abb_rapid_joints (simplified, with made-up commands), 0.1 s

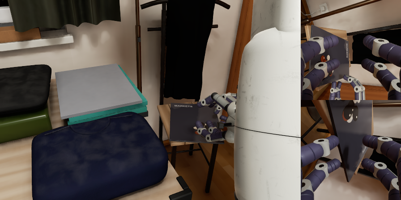R joints 20 -11 -17 57 -121 52 99, 734 202 498, 26 84 -47, 14 45 88, 50, tips 29 -37 235, 29 38 234, -29 38 234, -29 -38 234. L joints -31 3 -26 125 -74 -61 -124, 479 345 673, 79 51 -34, 43 -6 90, 52, tips 30 38 235, 29 -39 235, -29 -39 235, -29 38 234. Torso joints 620. Camera -339 551 1238, 85 2 -52, 3 -100 0
T_ROB_R: MoveAbsJ [19.8,-11.0,-17.5,57.0,-121.4,51.5,98.6], v10, fine, tool0;
T_ROB_R: g_MoveTo 49.5;
T_ROB_R: Set_thumb [29.5,-37.4,234.7];
T_ROB_R: Set_index [29.5,37.8,234.3];
T_ROB_R: Set_middle [-29.5,37.6,234.4];
T_ROB_R: Set_ring [-29.5,-38.1,234.4];
T_ROB_L: MoveAbsJ [-31.3,3.3,-26.4,124.8,-74.4,-60.8,-124.3], v10, fine, tool0;
T_ROB_L: g_MoveTo 52.1;
T_ROB_L: Set_thumb [29.7,38.3,234.7];
T_ROB_L: Set_index [29.5,-39.4,234.8];
T_ROB_L: Set_middle [-29.5,-39.0,234.8];
T_ROB_L: Set_ring [-29.5,38.4,234.4];
Set_torso [620.0];

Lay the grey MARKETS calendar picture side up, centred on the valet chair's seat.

T_ROB_R: MoveAbsJ [18.7,-11.1,-16.9,60.1,-123.4,52.7,100.8], v150, fine, tool0;
T_ROB_R: g_MoveTo 49.0;
T_ROB_R: Set_thumb [29.5,-36.6,234.6];
T_ROB_R: Set_index [29.5,37.1,234.4];
T_ROB_R: Set_middle [-29.5,37.0,234.6];
T_ROB_R: Set_ring [-29.5,-38.8,234.5];
T_ROB_L: MoveAbsJ [-31.3,3.3,-26.4,124.7,-74.5,-60.8,-124.2], v10, fine, tool0;
T_ROB_L: g_MoveTo 52.0;
T_ROB_L: Set_thumb [29.6,38.1,234.7];
T_ROB_L: Set_index [29.5,-39.8,234.8];
T_ROB_L: Set_middle [-29.5,-39.2,235.0];
T_ROB_L: Set_ring [-29.5,38.1,234.6];
Set_torso [620.9];
